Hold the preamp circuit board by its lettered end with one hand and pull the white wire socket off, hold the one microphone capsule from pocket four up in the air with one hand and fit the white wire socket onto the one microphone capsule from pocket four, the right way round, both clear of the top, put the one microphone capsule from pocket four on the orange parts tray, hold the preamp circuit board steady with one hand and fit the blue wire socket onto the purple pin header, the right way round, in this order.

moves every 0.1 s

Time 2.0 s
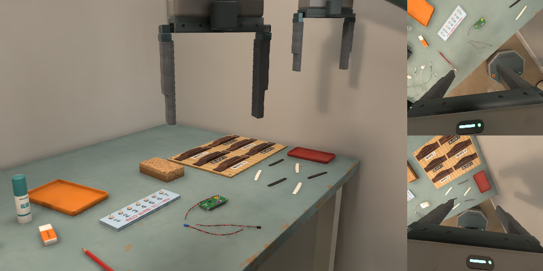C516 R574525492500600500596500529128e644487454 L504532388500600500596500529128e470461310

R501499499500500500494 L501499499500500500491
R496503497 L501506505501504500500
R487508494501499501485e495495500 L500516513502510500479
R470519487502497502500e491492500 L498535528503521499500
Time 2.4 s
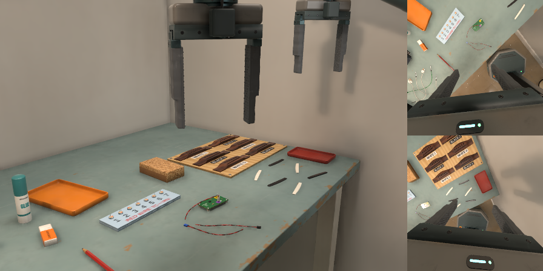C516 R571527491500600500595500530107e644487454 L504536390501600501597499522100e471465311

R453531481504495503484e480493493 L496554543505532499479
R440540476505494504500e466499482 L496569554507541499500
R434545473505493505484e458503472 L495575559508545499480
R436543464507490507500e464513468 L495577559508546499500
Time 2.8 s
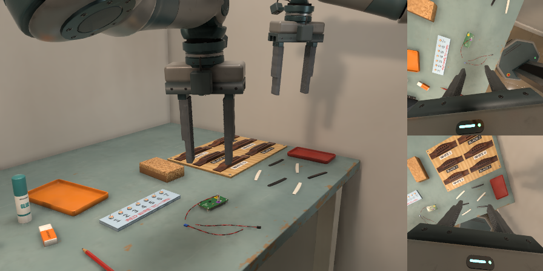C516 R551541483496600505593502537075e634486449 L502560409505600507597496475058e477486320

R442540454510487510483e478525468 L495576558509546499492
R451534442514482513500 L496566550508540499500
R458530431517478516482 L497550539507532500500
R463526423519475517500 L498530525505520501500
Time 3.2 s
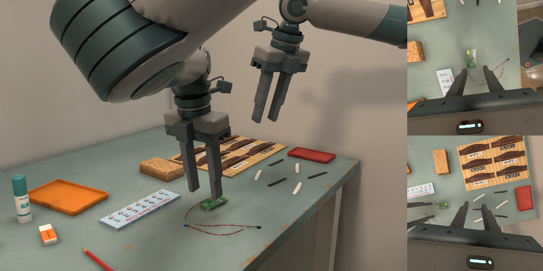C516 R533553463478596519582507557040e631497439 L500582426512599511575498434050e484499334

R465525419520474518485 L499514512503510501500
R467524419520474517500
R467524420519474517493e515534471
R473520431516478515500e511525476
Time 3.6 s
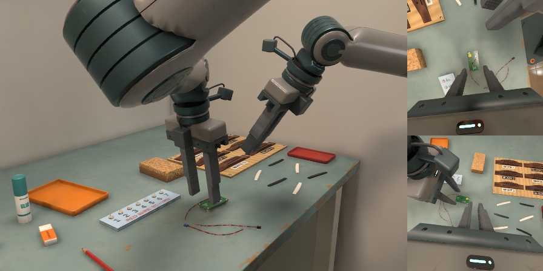C516 R521562435452582530559505581018e637513427 L499584427512599512572500430050e486501336

R480515448512483512500 L501499500
R489509468507489507500
hold
R499501495
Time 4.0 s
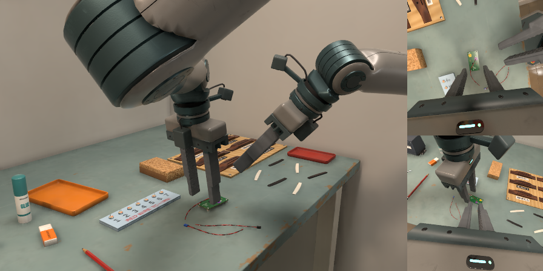C516 R517565424442575530548502588018e640517422 L499584428512599512572500430050e486501337

hold
L501499499
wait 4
R502498500 L502498499
hold
hold
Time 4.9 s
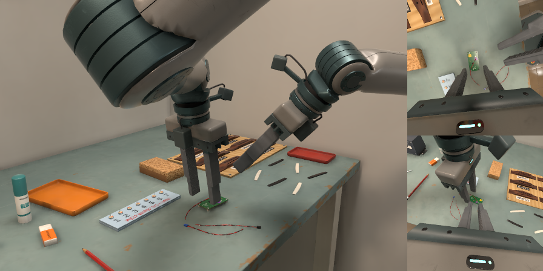C516 R517565424442576530547502588018e640517423 L499584428512599512572500430050e486501336

R502498499 L501498499
hold
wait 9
L501501500500500500495
L501505500
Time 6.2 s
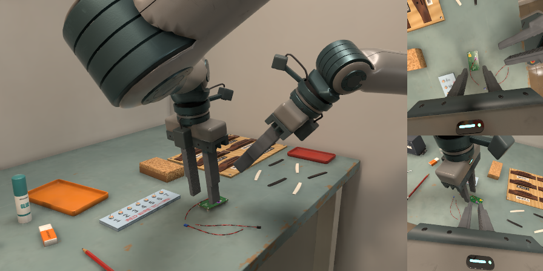C516 R518565424442576530547502588018e640517423 L499584428512599512572500430045e486501336

R501499499 L501510500501501500500
L501514501
L500514501
L500510500500501501500
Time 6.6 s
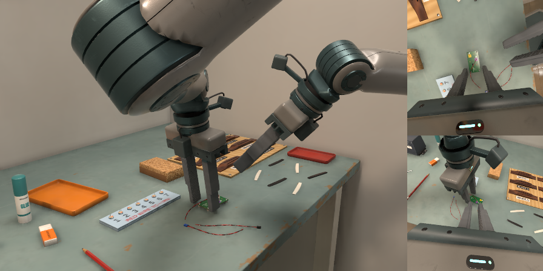C516 R517565424442576530547502588018e640517423 L499589428512599512571500430045e487503337

L501505500
hold
hold
L501499499501500500477
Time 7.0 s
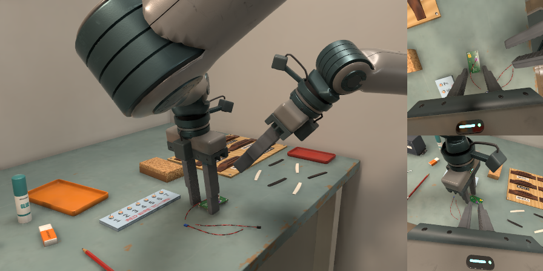C516 R517565424442576530547502588018e640517423 L499590428511599512571500429045e488503337

hold
hold
hold
hold
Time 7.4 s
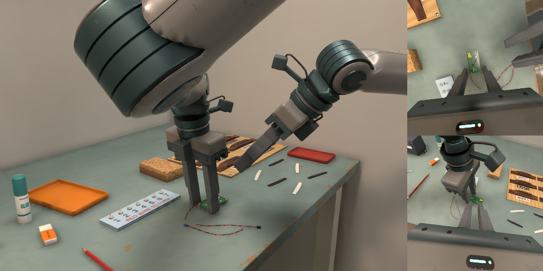C516 R517565424442576530547502588018e640517423 L499590428512598513571501429045e488503337

hold
hold
hold
hold
hold
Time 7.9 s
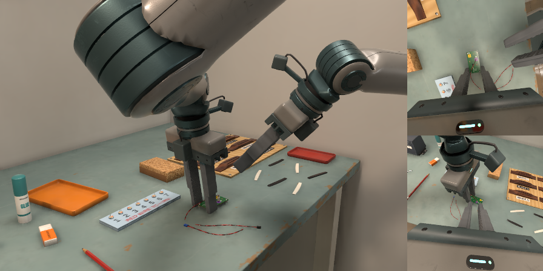C516 R517565424442576530547502588018e640517423 L499590428512599513571501429033e488503337

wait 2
L501495500
L501491500500501500500
L501485500500505500500
L501481501499511500500
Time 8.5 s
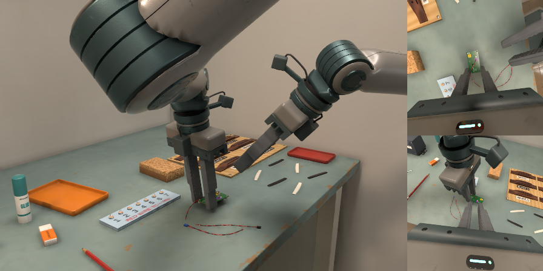C516 R517565424442576530547502588018e640517423 L499587428512599512568501427033e487502337

L501481504499522500500
L501483508499533500500
L500487510499542500500
L499490512499547500500
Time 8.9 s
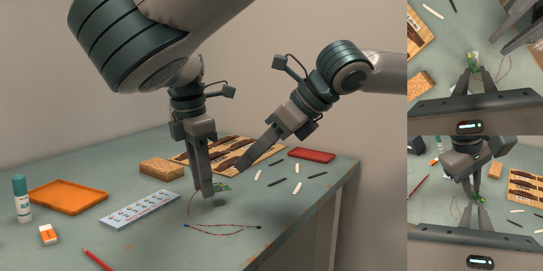C516 R517565424442576530548502588018e640517423 L499582431515599505534500406033e485499343

L499491512499549500500
L498491511499548500500
Re498494507 L499493507499534500500
Re497489513
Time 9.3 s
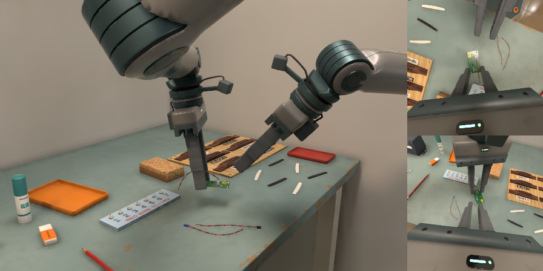C516 R517565424442576530548502588018e640517423 L498580435516599496484498401033e484496354

Re495485518
R497499501e492484515 L501497500500507500500
R490501505e487486508 L502495502500519500500
R480505510e481487500 L504492503500526500500
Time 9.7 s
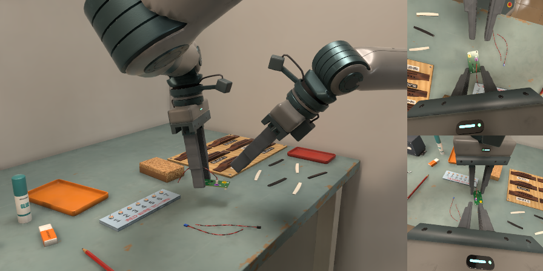C516 R515566425442575530548502588018e637512428 L498579435515599493470498405033e484496355

R473509515 L508490501500524500500
R473510514500499501500 L510490498499516500500
R481509510e481489495 L510492496
R490506504e488491499 L508494496
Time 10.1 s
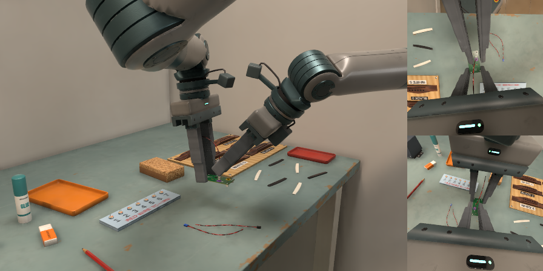C516 R506570430441575529547502588018e630509426 L501576435514599490453498412033e484494358

hold
hold
hold
hold
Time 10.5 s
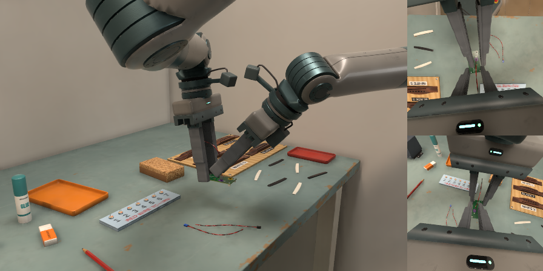C516 R506570430441575529547502588018e629507426 L502576435514599490453498412033e484494358

hold
hold
hold
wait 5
R502500500
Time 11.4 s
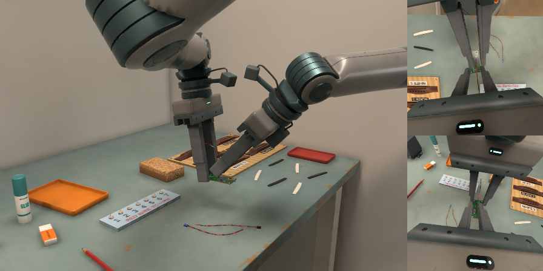C516 R506570430441575529547502588018e629507426 L502576435514599490453498412033e484494358

R502502500499501500500
R503503500
R503503500
hold
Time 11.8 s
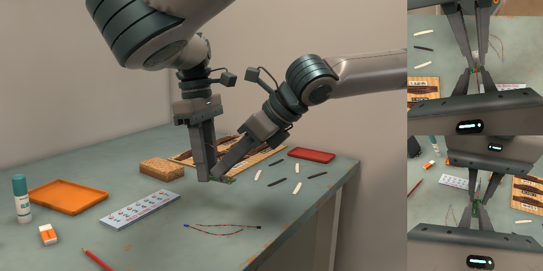C516 R506571430441575529548503588018e629508426 L502576435514599490453498412033e484494358

hold
R501499499
hold
hold
R501498499500500500482
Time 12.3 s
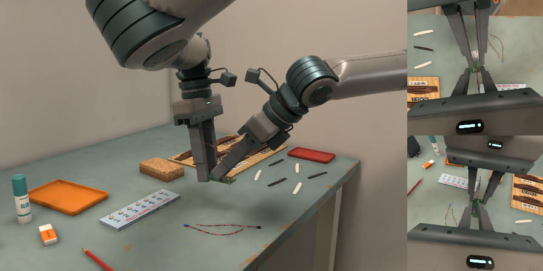C516 R506572430441575529548503588017e629508426 L502576435514599490453498412033e484494358

hold
hold
hold
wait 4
R501496500
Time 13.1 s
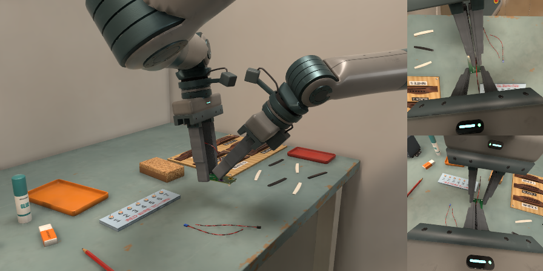C516 R506572430441576529548503588002e629508426 L502576435514598490453498412033e484494358

R501494500
R501491500 L501499499501500501500
R501490500
R502490499
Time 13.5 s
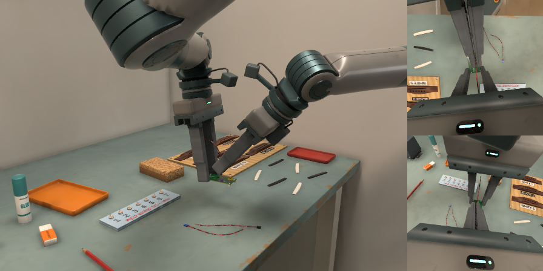C516 R506569430441576529548503588002e629507426 L502576435513599490453498412033e484494358

L501499499500500500500
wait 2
L501498500
hold
R502498499
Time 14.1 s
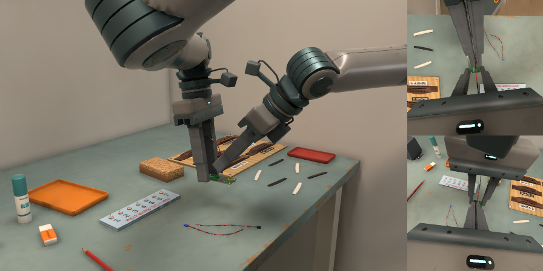C516 R506568430441576529548503588002e629507427 L502576435514599490453498412033e484494358

R507497497 L497499502
R513495493 L492500504
R524491487 L485501508500498500500
R533484482e524506512 L481503510500495500500
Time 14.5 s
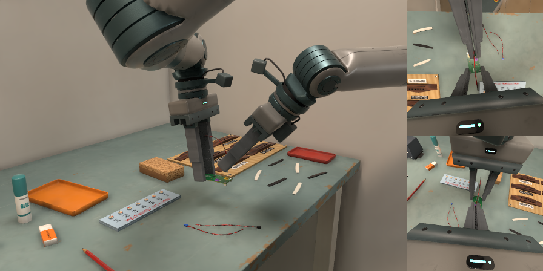C516 R510567428441576529548503588002e632509428 L499577436514599490453498412033e484494359

R538470479e525503517 L483504507501486500500
R537458480e521498518 L489505501501475501500
R530457483e513495515 L499506493502462501500
R522464487 L506506486502453501500
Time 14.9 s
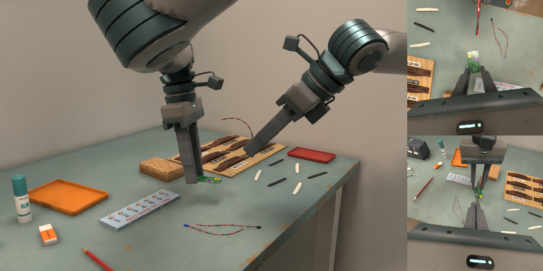C516 R522555422441575529547503588002e641509434 L494579437516599495478498402033e484495357

R512477492 L511507483502448500500
L511507482501447500500
L511508483501449499500
L510509484501453500500
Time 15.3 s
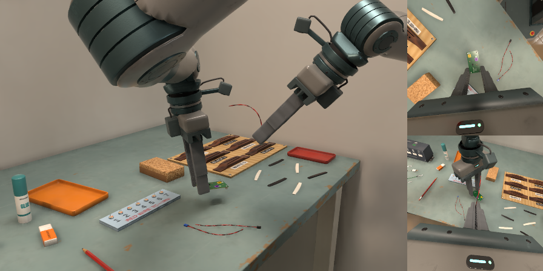C516 R525550420441576529548503588002e642508435 L497582432515599507540500408033e484498344

L508513487501463500500
L506516491501475500500
L504517495501487499500
L502515498
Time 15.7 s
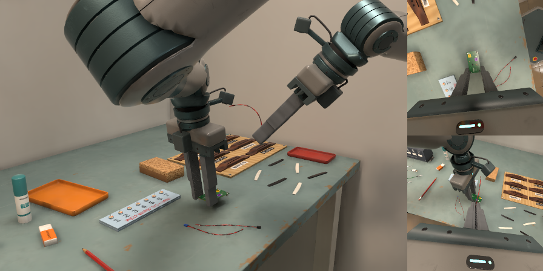C516 R525550420441576529548503588002e642508435 L499587428512599512569501428033e486501337

L501509499500498500500
L501504499500499501513
L501501499
hold
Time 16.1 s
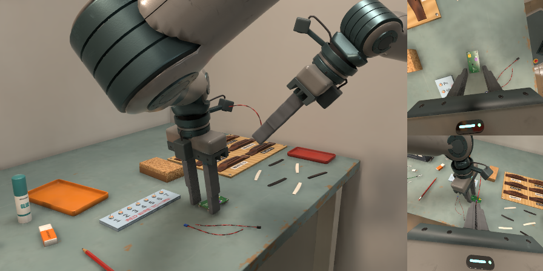C516 R525550420441576529548503588002e641508435 L500590428512599513571501429046e487502337

hold
hold
hold
L497490499
L489481500499499501484
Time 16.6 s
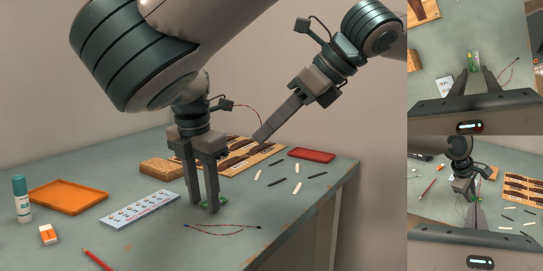C516 R525550420441576529548503588002e641508435 L499589428511599513571501429044e487502337

L465477501496496503500
L442480502493493505483
L423489503491491507500
L419497503491490508500
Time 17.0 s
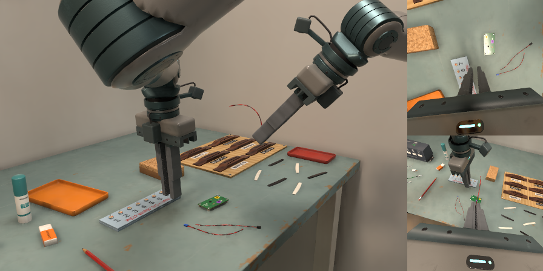C516 R525550420441576529548503588002e641508435 L478583429505600505576500435013e483497341

L439503501493492506500
L464505500496495504500
R502498499 L485504499498498503500
hold
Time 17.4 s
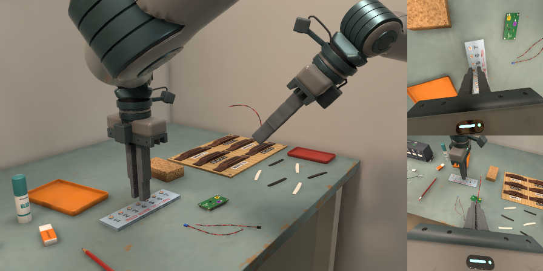C516 R525550420441576529548503588002e642508435 L465585429501600500580499440013e483496348

hold
hold
hold
hold
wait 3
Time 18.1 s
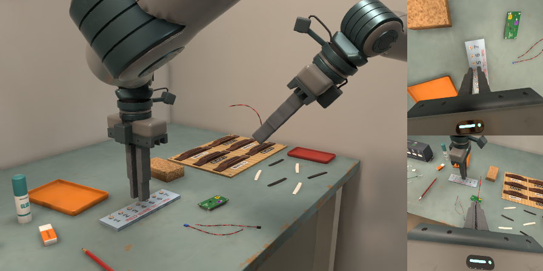C516 R525550420441576529548503588002e642508435 L465585429500600500580500440013e483496348

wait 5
L501502500500501500500
L500505501500502500500
L500508501
L500508501500502500500
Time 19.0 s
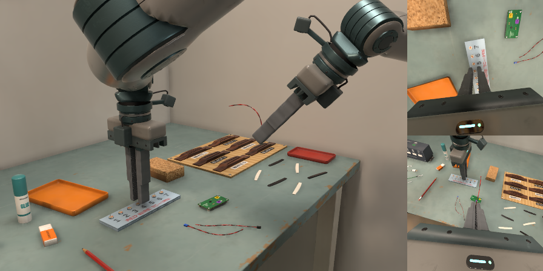C516 R525550420441576529548503588002e642508435 L464587429500600500579500439013e484497349

L501505501
hold
hold
L501499499501500501493
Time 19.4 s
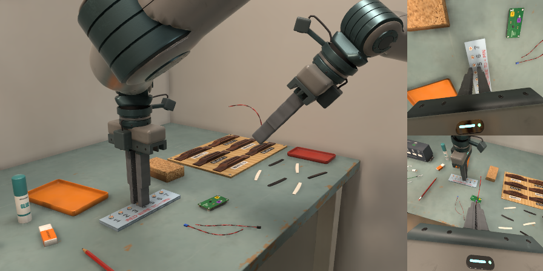C516 R525550420441576529548503588002e642508435 L464589430500600500578500438013e485497350

hold
hold
hold
L501498499500500500497
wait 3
L501497500
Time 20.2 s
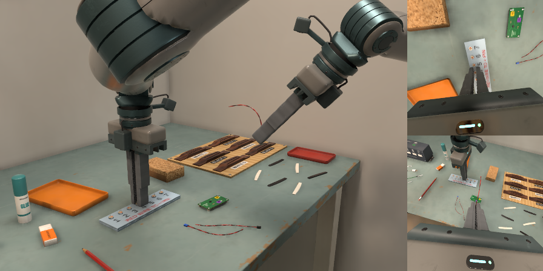C516 R525550420441576529548503588002e642508435 L464589430500600501578501438008e484497349

L501495500
L502490500501499499500
L504485502502499498500
L510483506507498496500
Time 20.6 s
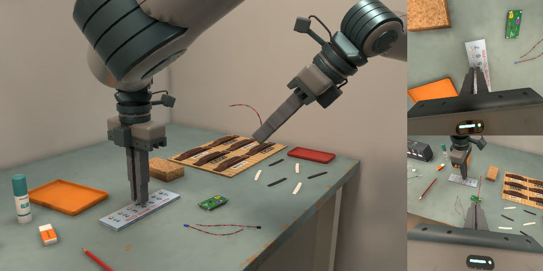C516 R525550420441576529548503588002e642508435 L465586430501600502579500438008e484496348

L516485511512496493500
L523489516519494490500
L528493520523493487500
L532496523526493485500
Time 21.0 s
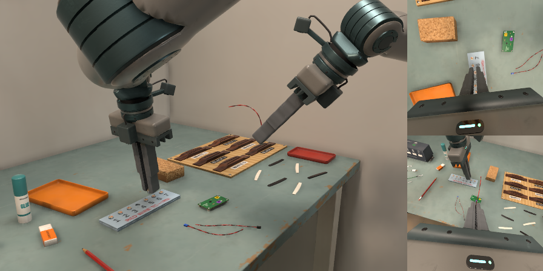C516 R525550420441576529548503588002e642508435 L471582435510597521582504444008e483497340

L532497524528492484500
L532498524528491484500
L532499524528491484500
L533499524528491484500
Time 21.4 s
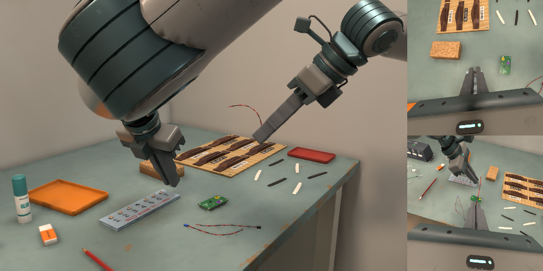C516 R525550420441576529548503588002e642508435 L482582444524582552588504453008e488504329

L531499523528491484500
L529501521527492486500
L525503518524492487500
L520507514518494491500
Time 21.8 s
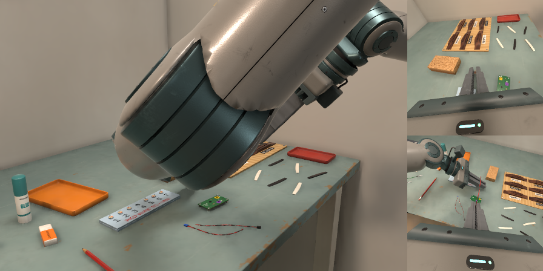C516 R525550420441576529548503588002e642508435 L492583452530556577593502463008e502517325

L514510509513495494500
L508511505
L504510502503499498500
L501506500
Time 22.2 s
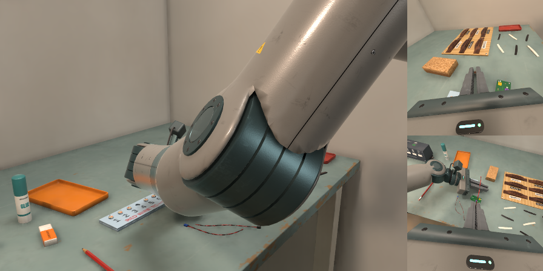C516 R525550420441576529548503588002e641508435 L495587454529545584594500467008e511525326

L502503500500500500500
L502501499
hold
hold
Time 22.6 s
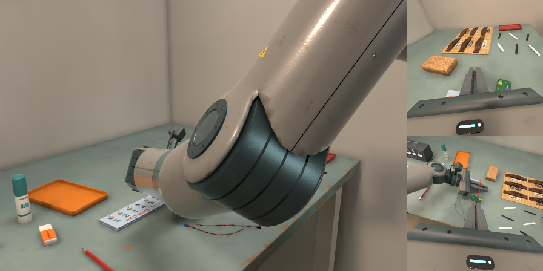C516 R525550420441576529548503588002e641508435 L495588455529545584594500467008e512526327

hold
L501498499500500500507
hold
hold
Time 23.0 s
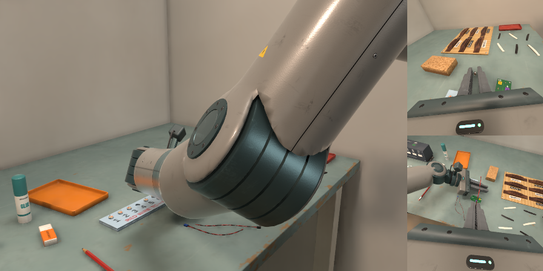C516 R525550420441576529548503588002e641508435 L495588454529545584594500467015e512525327

hold
hold
L501499500
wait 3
L501499500497500501500
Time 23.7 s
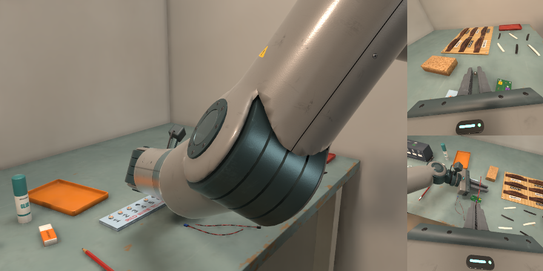C516 R525550420441576529548503588002e641508435 L495588455529546584594500467015e512526327

L501499500492500503500
L501499501485500506500
L502500501478500508500
L502500501473501510500e461468521
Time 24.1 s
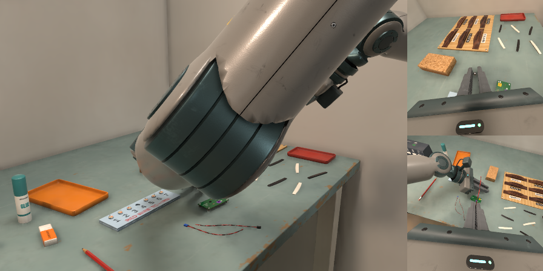C516 R525550420441576529548503588002e641508435 L496588455526563574594500467015e503519328

L501500500470500511500
L500501500469500512500
L498502500468499512500
L498502500468499512500
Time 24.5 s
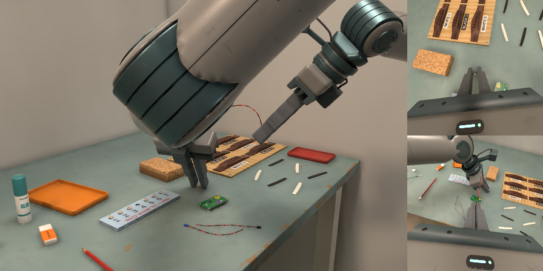C516 R525550420441576529548503588002e641508435 L496589456516588545594500467015e495511340

L499502500468499512500
L499502500469500512500
L500501500472500511500
L501500500478500508500
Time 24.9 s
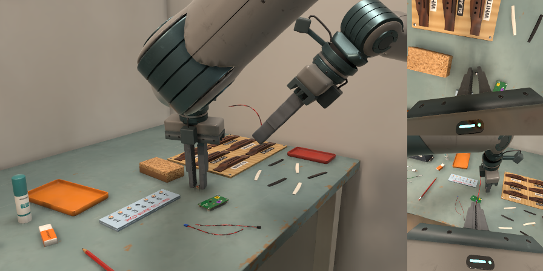C516 R525550420441576529548503588002e641508435 L495590456503599511594500467015e497508362

L502500499484500505485
L502499499491500503500
hold
hold
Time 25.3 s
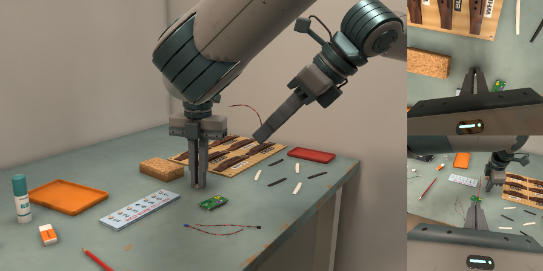C516 R525550420441576529548503588002e641508435 L495591456500600500594500467008e500507372

hold
hold
L501495499500499500500
L502491498500498500500
L506485495499492498500
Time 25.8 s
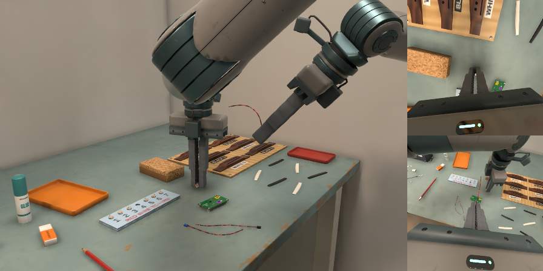C516 R525550420441576529548503588002e641508435 L495589456500600500595500468008e499507372

L512480491497484496500
R504498500498503503500 L519475486495473493500
R508497502495507508500 L524473481493463491500
R514496505490514516500 L528472477492457489500
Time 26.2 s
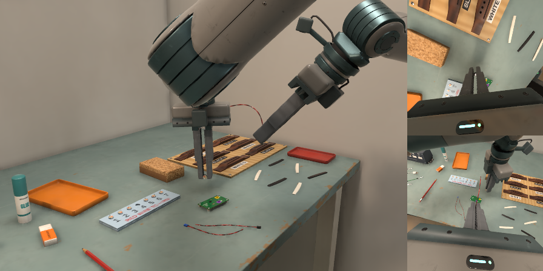C516 R526550420440574529550507586002e643510435 L500582452507600497600493496008e499507369

R520494507486520523500 L530472475492454488500
R525493508483525529500e554545468 L531472473492453488500
R527492509482528532500e557548455 L531472473492452488500
R528493509481530533500e554547443 L532472472491452487500e502512469
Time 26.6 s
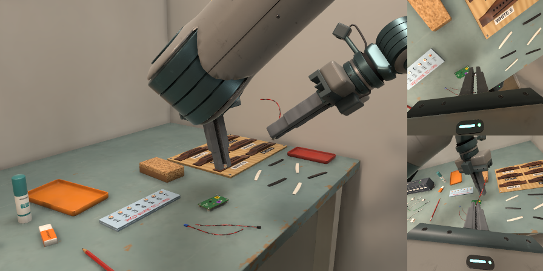C516 R533548423428561534564540566002e661525425 L511572443523597497584481551008e499512360

R529494509481530534500e549544432 L532472471491452487500e497508464
R528495509481530533500e542539424 L532472471491452487500e499509460
R526496508482528531500e532532421 L533472471492452487500
R519498505485524526500e518523429 L534473471492453487500
